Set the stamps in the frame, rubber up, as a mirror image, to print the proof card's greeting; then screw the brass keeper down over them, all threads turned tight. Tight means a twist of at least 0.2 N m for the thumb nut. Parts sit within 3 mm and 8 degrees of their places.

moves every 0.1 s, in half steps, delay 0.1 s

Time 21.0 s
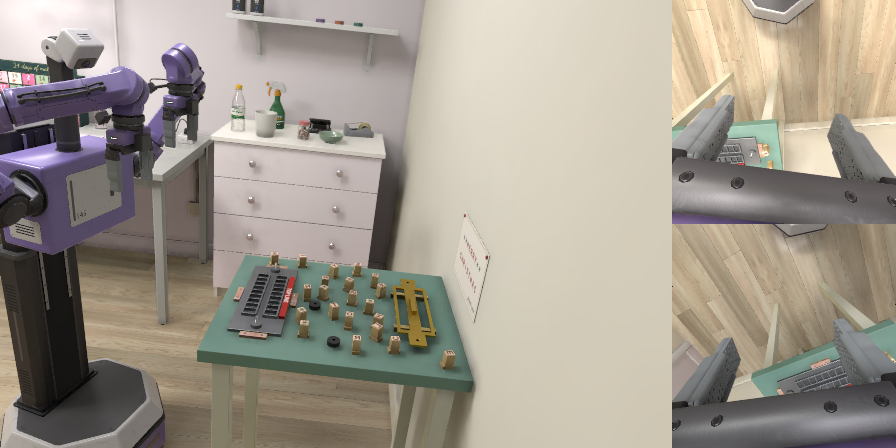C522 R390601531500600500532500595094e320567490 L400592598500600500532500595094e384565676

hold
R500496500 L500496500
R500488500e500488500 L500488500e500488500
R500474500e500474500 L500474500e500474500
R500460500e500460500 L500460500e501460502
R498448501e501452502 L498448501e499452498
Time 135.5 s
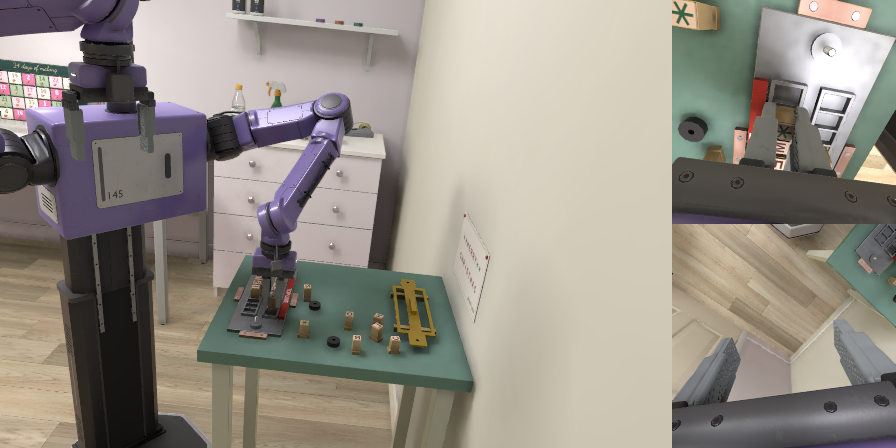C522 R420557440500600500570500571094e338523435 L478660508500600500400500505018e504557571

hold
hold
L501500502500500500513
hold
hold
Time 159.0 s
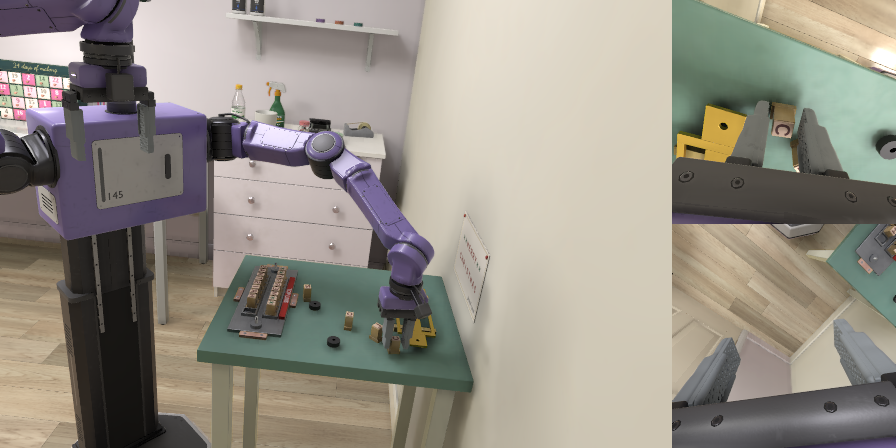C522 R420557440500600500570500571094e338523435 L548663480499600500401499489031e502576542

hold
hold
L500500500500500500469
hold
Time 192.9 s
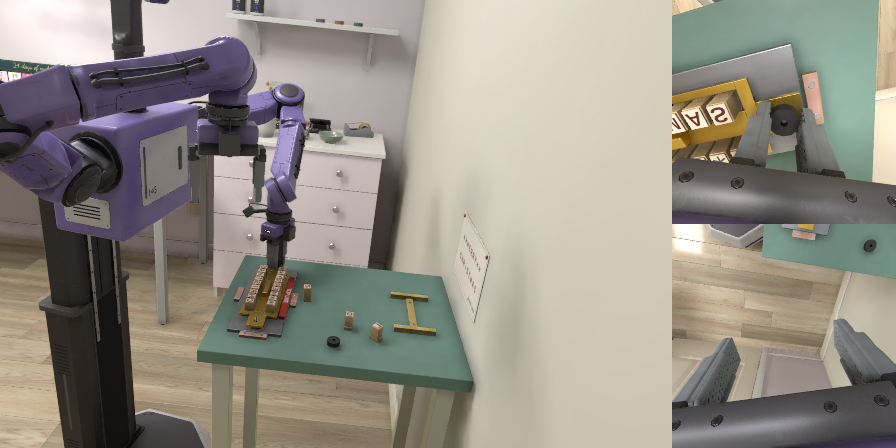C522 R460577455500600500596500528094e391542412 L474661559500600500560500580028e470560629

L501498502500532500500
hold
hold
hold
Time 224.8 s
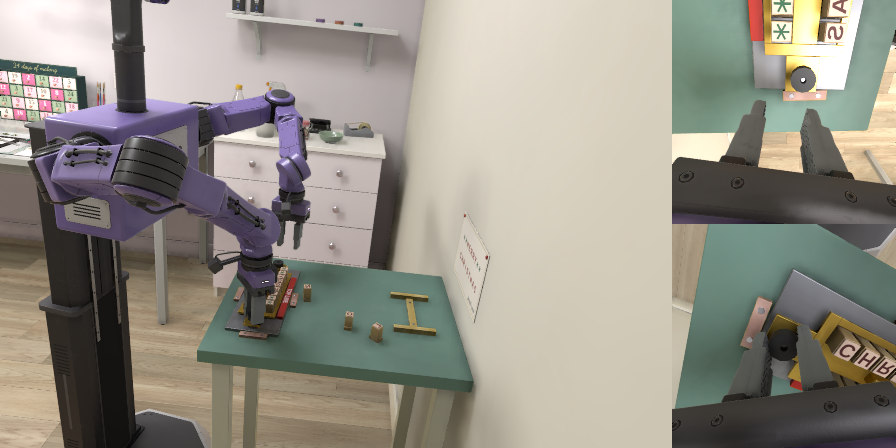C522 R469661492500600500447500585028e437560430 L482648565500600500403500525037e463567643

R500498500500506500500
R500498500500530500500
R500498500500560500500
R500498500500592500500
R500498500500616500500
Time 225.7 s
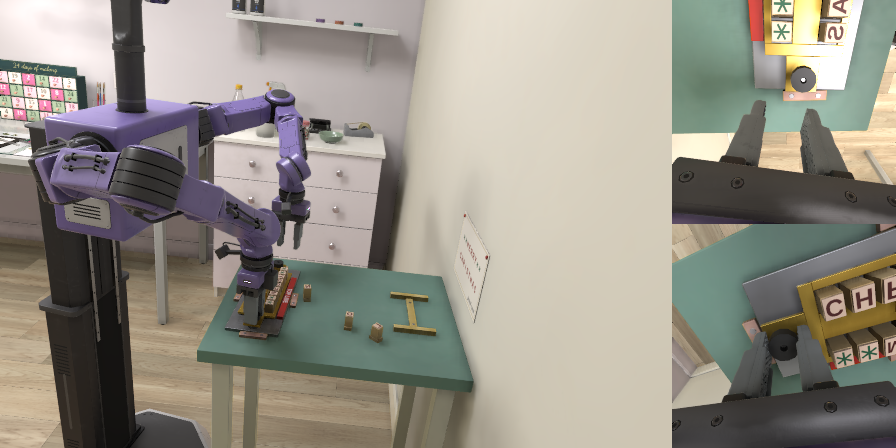C522 R469661492500600500542500591028e436564427 L482648565500600500403500525037e463567643

R498498501500634500500
R498498501500634500500
R498498501500634500500
R500498500500634500500
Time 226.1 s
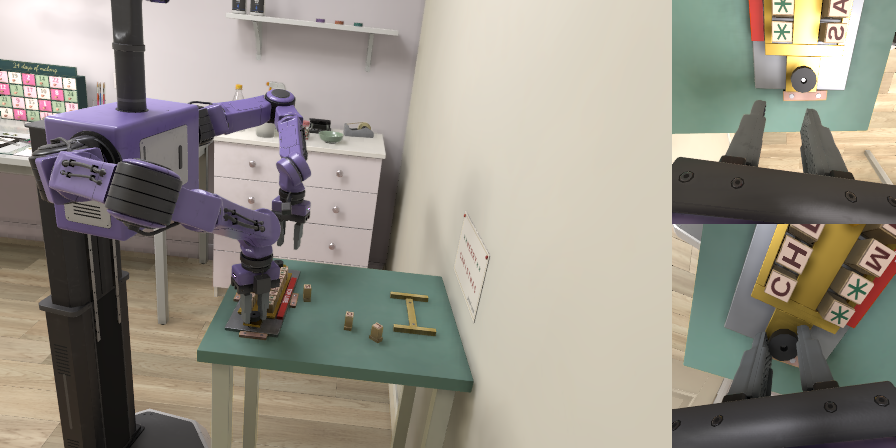C522 R469661492500600500595500532028e435568425 L482648565500600500403500525037e463567643

R500498500500634500500
R500498500500632500500e492530488
R500498500500632500500
R500498500500634500500
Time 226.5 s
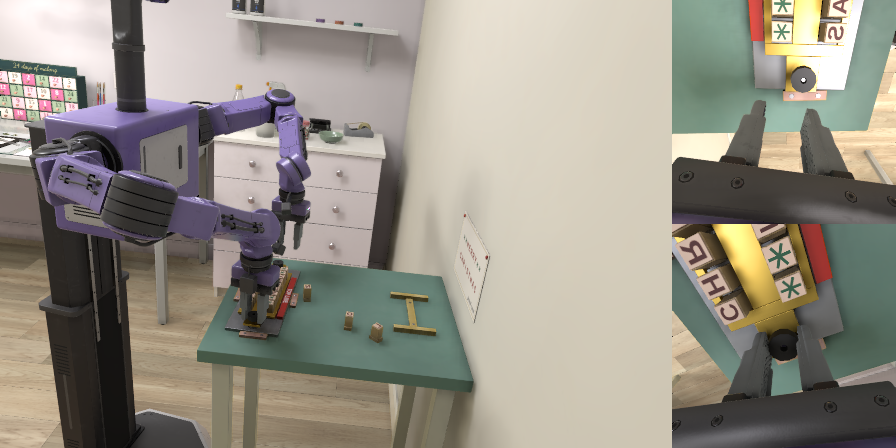C522 R469661492500600500588500453028e434573423 L482648565500600500403500525037e463567643

R498498501500634500500
R498498501500634500500
R498498501500634500500
R498498501500634500500
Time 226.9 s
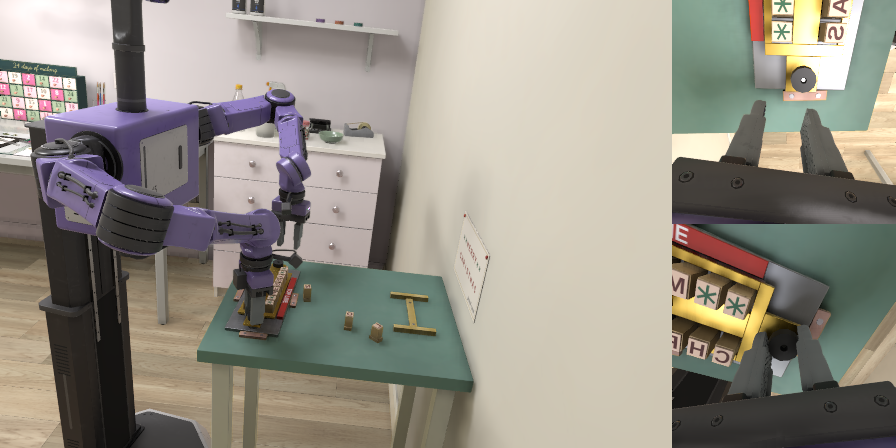C522 R469661492500600500527500404028e433578422 L482648565500600500403500525037e463567643

R498498501500634500500e490534492
R500498500500632500500
R500498500500632500500
R500498500500634500500
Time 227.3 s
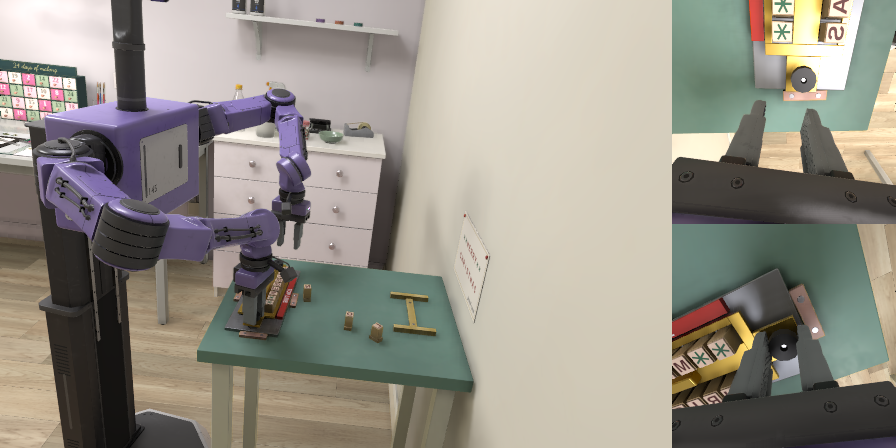C522 R469661492500600500449500414028e431584421 L482648565500600500403500525037e463566642

R498498501500634500500
R498498501500634500500
R498498501500634500500
R500498500500630500500
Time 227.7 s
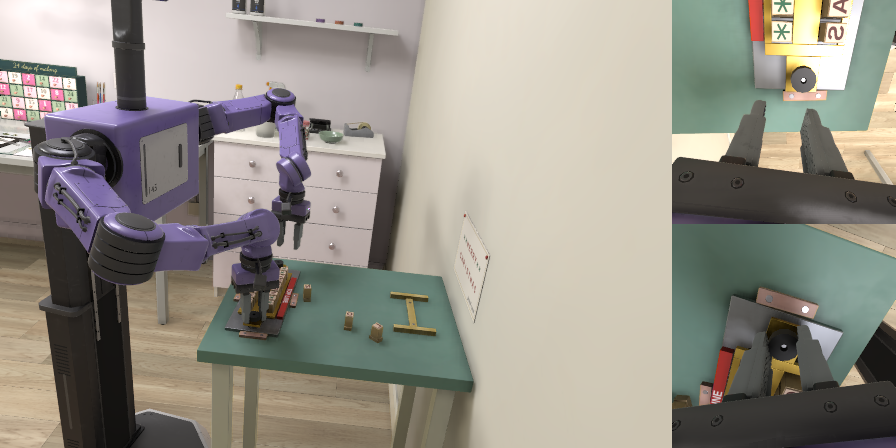C522 R469661492500600500402500478028e430589420 L482648565500600500403500525037e463566642

R500498500500618500500
R500498500500598500500
R500498500500562500500
R498498501500530500500
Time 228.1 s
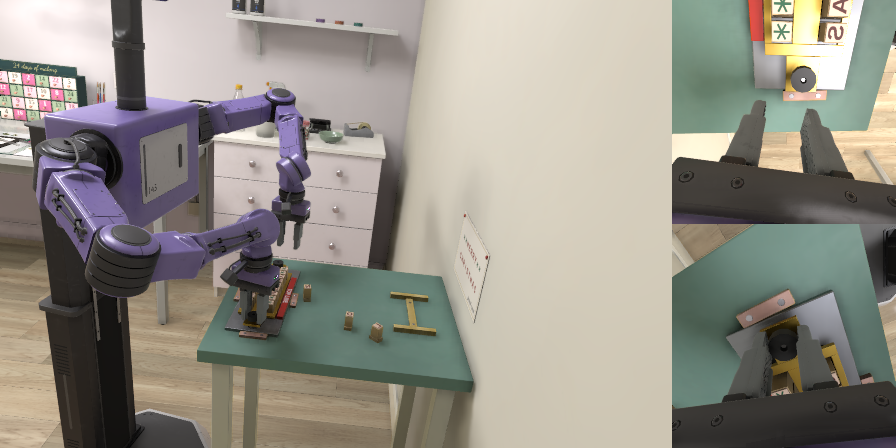C522 R469661492500600500410500544028e428593420 L482648565500600500403500525037e463566642

hold
hold
hold
hold
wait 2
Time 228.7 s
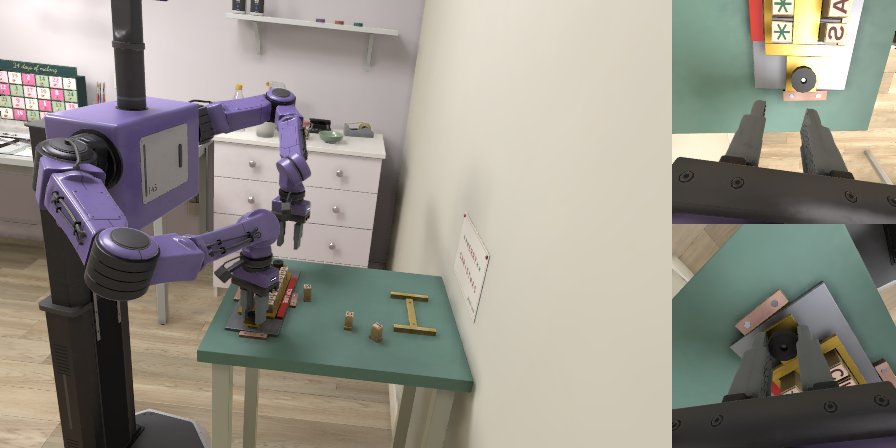C522 R469661492500600500414500551028e428593420 L482648565500600500403500525037e463566642

R498496501
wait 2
R498496501500500500510
R498496501500500500509
hold
R500500500
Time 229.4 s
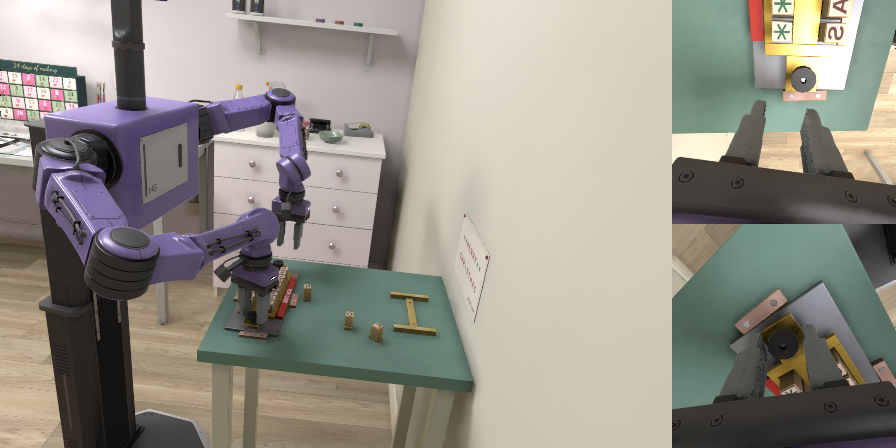C522 R469660493500600500414500551037e428593420 L481648565500600500403500525037e463566642

R500500500500496500500
R500500500500472500500
R500500500500440500500
R500500500500406500500
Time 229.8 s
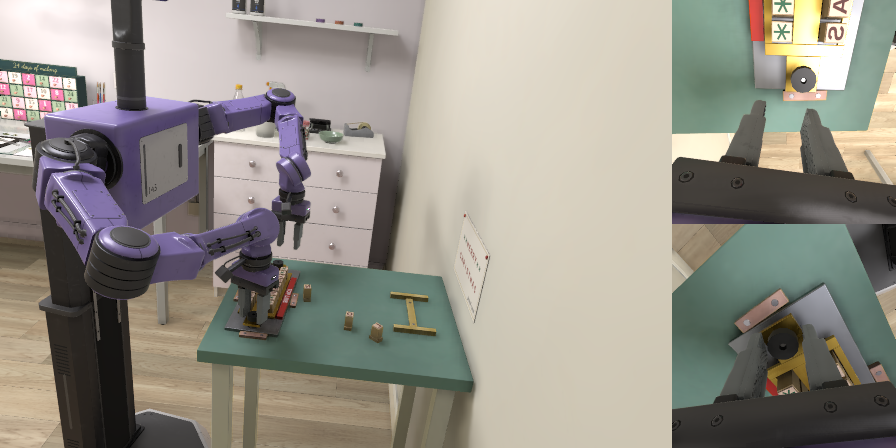C522 R469660493500600500407500538037e429592420 L482648565500600500403500525037e463566642

R500500500500384500500
R500500500500372500500
R500500500500368500500
R500500500500368500500
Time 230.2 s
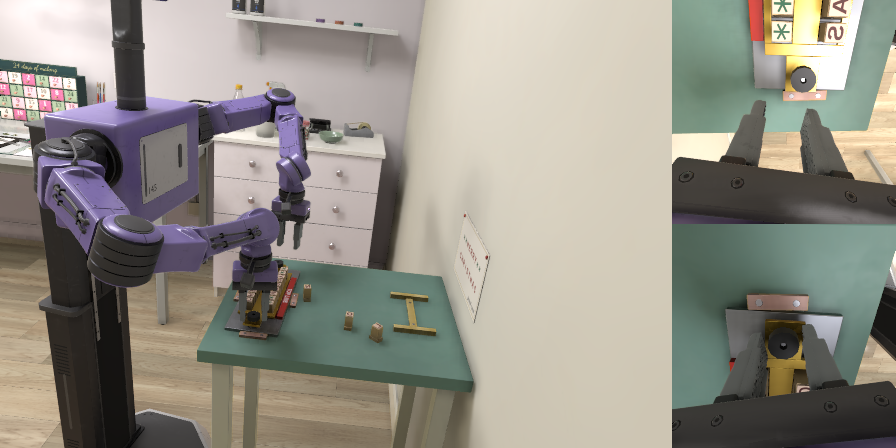C522 R469661493500600500406500466037e430586420 L482648565500600500403500525037e463566642

R500498500500368500500
R500498500500366500500
R500498500500366500500
R500500500500366500500e506474504
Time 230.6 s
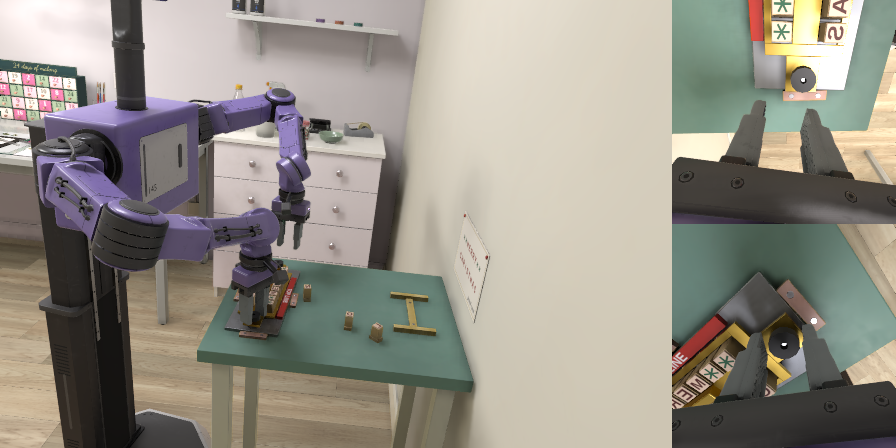C522 R469660493500600500460500408037e432580421 L482648565500600500403500525037e463566642

R500500500500368500500
R499500498500368500500
R500500500500366500500
R500500500500366500500
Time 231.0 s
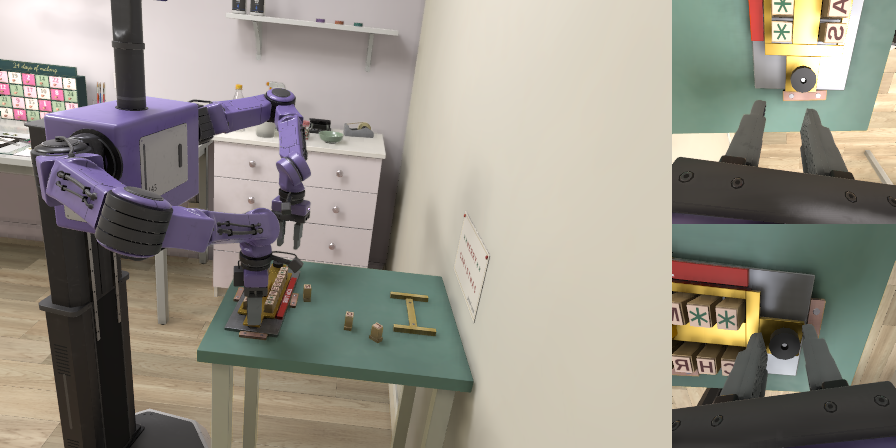C522 R469661493500600500539500408037e433575422 L482648565500600500403500525037e463566642

R500500500500366500500
R500498500500368500500
R500498500500368500500e507476510
R500500500500366500500
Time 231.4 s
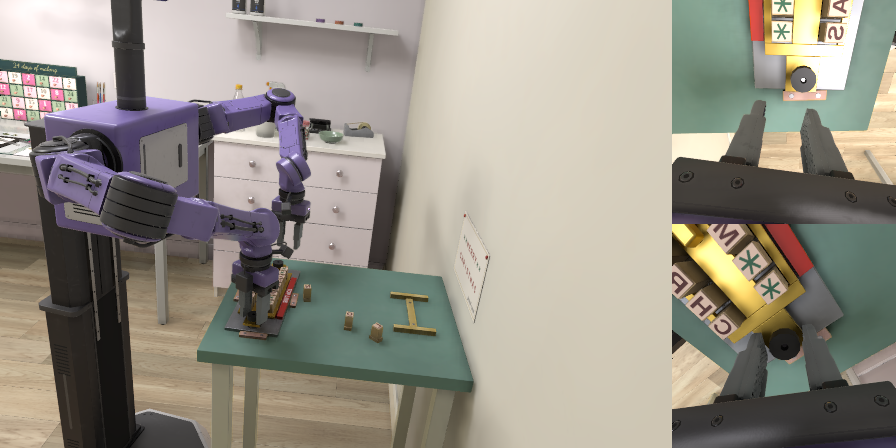C522 R469660493500600500593500465037e435570424 L482648565500600500403500525037e463566642

R499500498500366500500
R500500500500366500500
R498500501500366500500
R500500500500366500500
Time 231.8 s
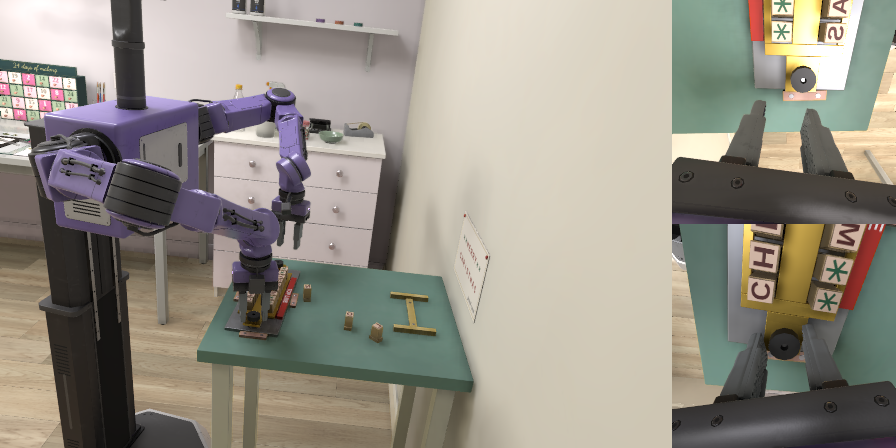C522 R469661493500600500590500544037e436566426 L482648565500600500403500525037e463566642

R500500500500368500500
R500500500500368500500e505484511
R500498500500366500500
R499500498500366500500
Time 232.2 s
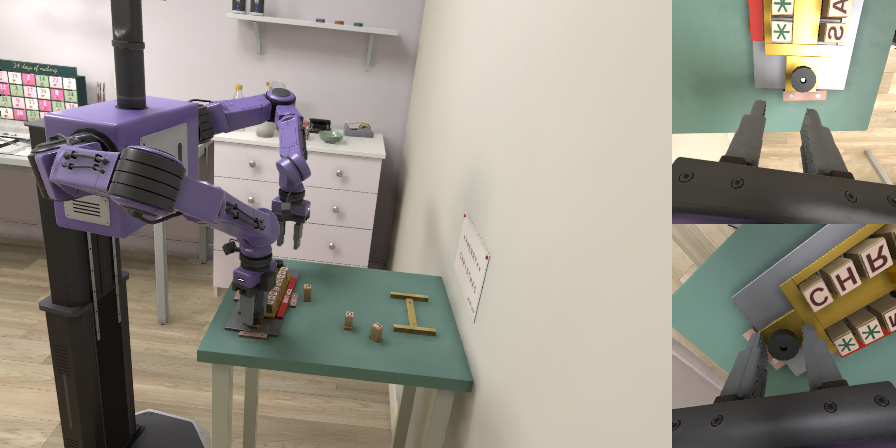C522 R469661493500600500531500595037e437562428 L482648565500600500403500525037e463566642

R500500500500368500500
R500500500500382500500
R500498500500402500500
R500498500500438500500
